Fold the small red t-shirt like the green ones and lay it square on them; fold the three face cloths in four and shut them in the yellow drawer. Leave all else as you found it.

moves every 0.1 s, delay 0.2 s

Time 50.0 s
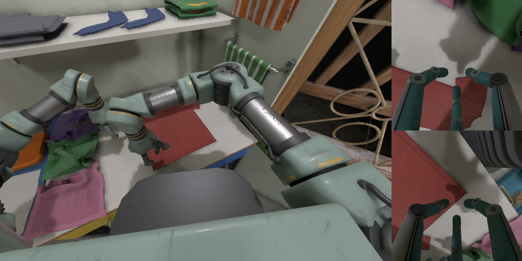C552 R456618312500600500425500434033t500475647i521512647m478512647e524549328 L409619345500600500401500516039t500528646i524486646m476486646e375569284 E494552

E583500
E554500
hold
hold
hold
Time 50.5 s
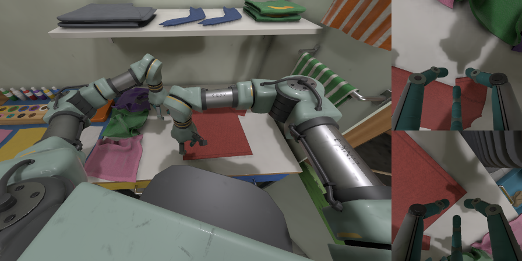C552 R490618323500600500405500468033t500475647i521512647m478512647e559549312 L459619371500600500415500552039t500528646i524486646m476486646e405569328 E517552

hold
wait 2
R500501499500502500500 L502500506500497500500
R500504499500505500500 L504503514500494500500
R500507498500508500500 L506506524500490500500e519499510
R500509498500510500500 L508509530500488500500e524498512
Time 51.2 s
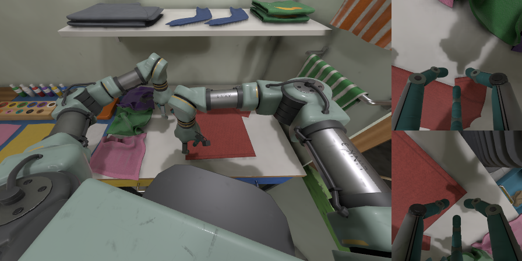C552 R492619323500600500404500471033t500475647i521512647m478512647e560549310 L462619373500600500415500552039t500528646i524486646m476486646e407570330 E518552

R500510498500511500500 L508509535501486500500
R499510499500512500500 L508510534501486500500
R499509499500511500500 L507508531501487500500e530498512
R499508499501509500500 L507507526500489500500e529496511
R500506499501507501500 L505505520501491500500
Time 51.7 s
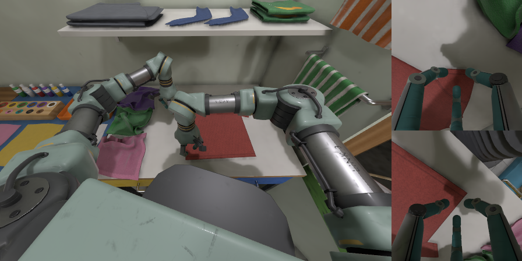C552 R491623323500600499401500487033t500475647i521512647m478512647e560553310 L465624388500600500406500534039t500528646i524486646m476486646e417569335 E518552

R500504498500505501500 L504503513501494500500
L502501506
R500499499500501500500
hold
hold
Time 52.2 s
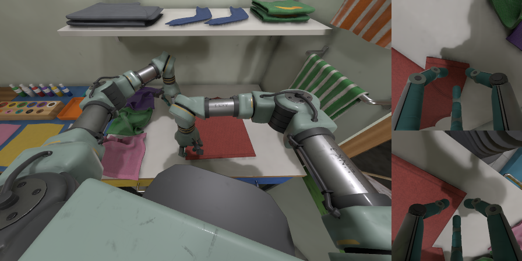C552 R491626323500600500400500496033t500475647i521512647m478512647e559557310 L467626396500600500403500524039t500528646i524486646m476486646e425568338 E518552

hold
R501502499 L500501499
R501505499 L501504500
R502509499 L501508500
R503511499 L502510500
R503512499 L502512501
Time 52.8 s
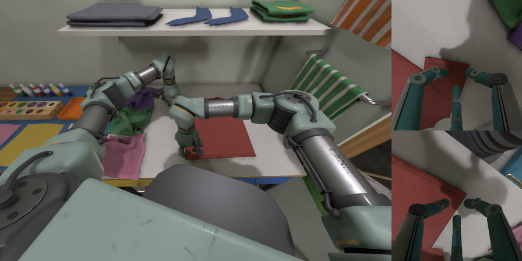C552 R491627323500600500400500496033t500475647i521512647m478512647e559557310 L467627396500600500403500524039t500528646i524486646m476486646e426569338 E518552

R502512499 L502512501
R501511499 L501511500
R501510499 L500509499
R501507499 L500506499
R501505499 L500504498
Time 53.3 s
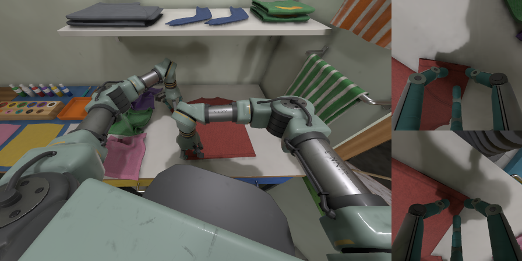C552 R492633323500600500400500496033t500475647i521512647m478512647e560561310 L467633397500600500403500524039t500528646i524486646m476486646e428572338 E518552

L501501498
hold
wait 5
L500497498
hold
hold
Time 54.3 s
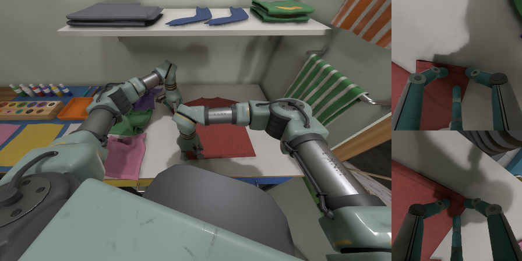C552 R492635323500600500400500496033t500475647i521512647m478512647e560563309 L468635397500600500403500524039t500528646i524486646m476486646e428573338 E518552

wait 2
R500500498 L501500499
R500501498 L501501498
L501501498
hold
R501500499
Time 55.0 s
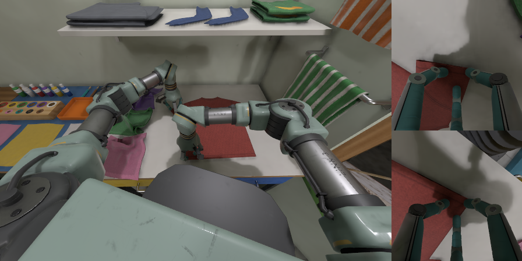C552 R492636323500600500400500496033t500475647i521512647m478512647e560563309 L468635397500600500403500524039t500528646i524486646m476486646e428573338 E518552

hold
Ri501500500
Lm499499500
L500500499i500500501
R500501499
hold
Ri501501500 Li501499501
Ri501501500 Lm499500501
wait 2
Rt500505500i497498500m504498500 Lt500496500i496503500m504502500
hold
Rt500505500i496498500m504498500 Lt500496500i495503500m504503500
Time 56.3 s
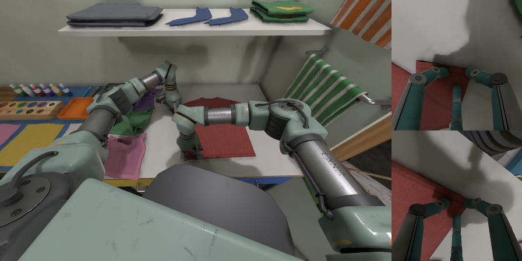C552 R492636324500600500400500496034t500475647i522512646m479512647e559563310 L467636397501600500403501524039t500528646i524486647m476486647e428573338 E518552

Rt500505500i496498500m504498500 Lt500496500i495503500m504503500
Rt500505500i496498500m504498500 Lt500496500i495502500m504502500
Rt500505500i496498500m504498500 Lt500496500i495502500m504502500
Rt500505500i496498500m504498500 Lt500496500i495503500m504502500
Rt500505500i496498500m505498500 Lt500496500i496503500m504502500
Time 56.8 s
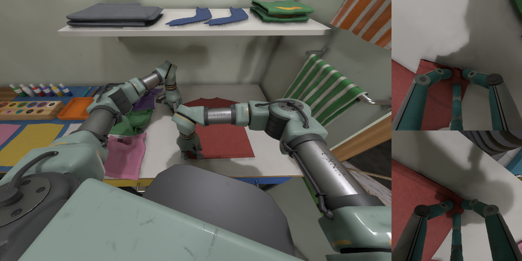C552 R492636324500600500400500496020t500483647i516510646m484509647e559563310 L467636397501600500403501524026t500521646i517490647m482489646e428573338 E518552

Rt500505500i496498500m505497500 Lt500496500i496503500m504502500
Rt500505500i496498500m505497500 Lt500496500i496503500m504502500
R501501498t500505500i496498500m505497500 Lt500496500i496503500m504502500
Rt500505500i496497500m505497500 Lt500496500i496503500m504503500
Rt500505500i496497500m505497500 Lt500496500i495503500m504503500
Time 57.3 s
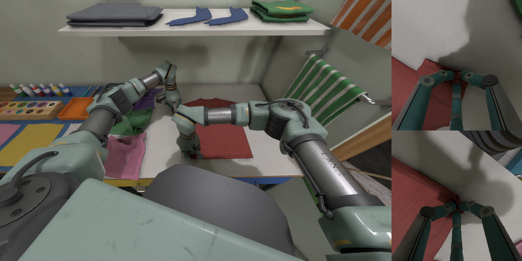C552 R492636324500600500400500496008t500490647i511507647m489506647e559563310 L468636397501600500403501524013t500515646i512493647m487492646e428573338 E518552

Rt500506500i496497500m502499499 Lt500496500i495503500m504503500
Rt500501499i495496499 Lt500496500i495503500m504503500
Ri494496499 L500501499t500495500i499500499m505503500
Rt500507496i493495496m508495496 Lt500494500i499500499m506503500
Rt500516492i484489489m518490489 Lt500493499m507503499
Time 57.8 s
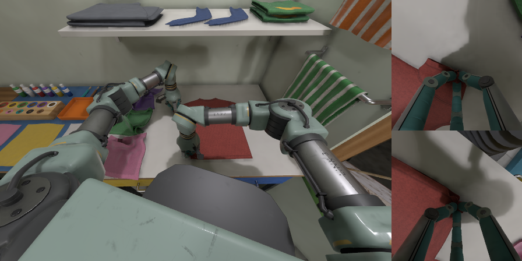C552 R492635324500600500400500496005t500492648i509506648m490506648e559563310 L468635397501600500403501524005t500511647i509495648m491495647e428573338 E518552

Rt500524487i475485480m527485481 Lt500496499i497501499m503502499
Rt500525485i473483478m529484478 Lt500489494i486508492m513508491
Lt500481489i476514484m523514483
Lt500476484i470517477m530518476
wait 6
R501499499 L500499498
R500496499 L499495498
R500491499 L499491498
R500487499 L499487499
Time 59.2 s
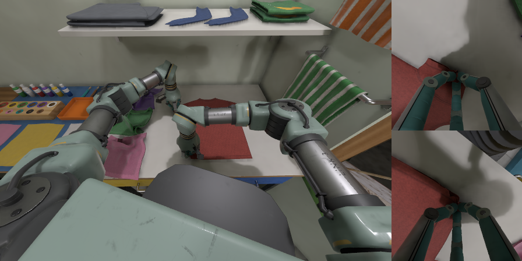C552 R492635324500600500400500496002t500494647i508507648m491506647e559563310 L468635397501600500403500524002t500508647i508495647m493495648e428573338 E518552

R500485498 L500484498
R500485498 L500483498
R500486498 L500485498
R500488499 L500488499
R500491499 L500491499
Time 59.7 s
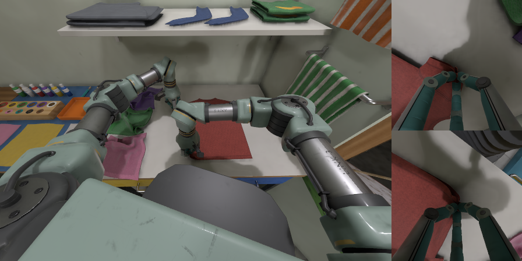C552 R492631323500600500400500496002t500494647i508507648m491506647e560560310 L467630397500600500403500524002t500508647i508495647m493495648e427570338 E518552

R501494499 L500493499
R501496499 L500495498
hold
hold
hold
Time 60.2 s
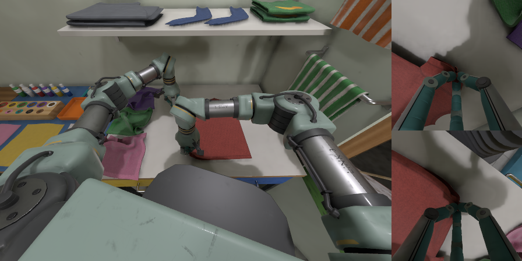C552 R492627323500600500400500496002t500494647i508507648m491506647e560557310 L467627397500600500403500524002t500508647i508495647m493495648e426568338 E518552

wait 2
B499501500
B499503500
R500498498 B499504500
B498505500
B498506500
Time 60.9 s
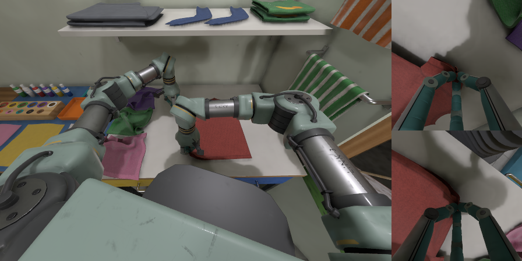C552 R491627323500600500400500496002t500494647i508507648m491506647e560557310 L467627397500600500403500524002t500508647i508495647m493495648e426568338 E518552

B497507500
B497508500
B497509500
B497509500
B496509500
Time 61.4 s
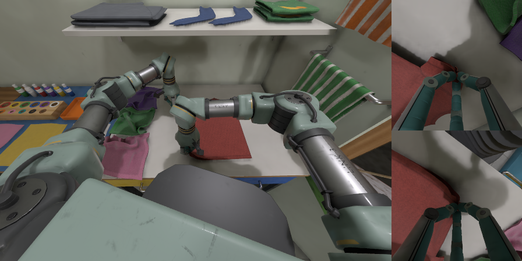C552 R491627323500600500400500496002t500494647i508507648m491506647e560557310 L467627397500600500403500524002t500508647i508495647m493495648e427568338 E518552

L501498499 B496510500
B496510500
B497510500
B496510500
B496511500
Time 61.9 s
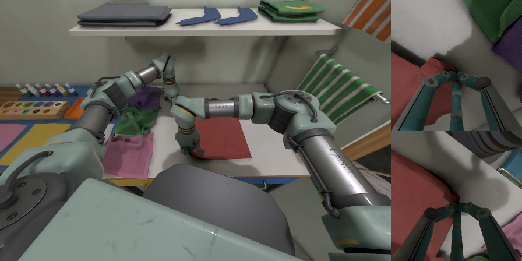C552 R492627323500600500400500496002t500494647i508507648m491506647e560557310 L467627397500600500403500524002t500508647i508495647m493495648e427568338 E518552

B496510500
B497510500
B497509501
B497509500
B497507500
